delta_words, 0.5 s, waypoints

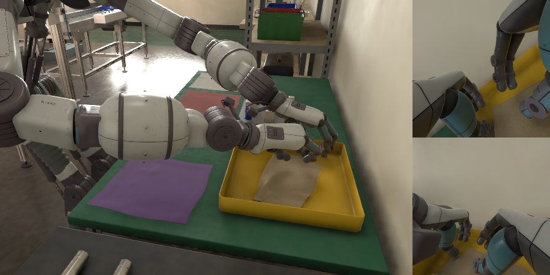R 234 438 730, 45 77 45, 89 -35 -29, 30, tips 21 32 153, 30 83 155, 6 83 154. L 308 470 798, 33 94 -8, -87 34 35, 30, tips 22 -33 153, 29 -84 154, 6 -83 154. Base. Camera 1303, 0 47 88, 100 0 0

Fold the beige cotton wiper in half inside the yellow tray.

R right 2 down 24 away 4 tipaway 0 close 1t500500500i500500500 L down 1 tipaway 0 open 1t500500500i501500500 B500500500
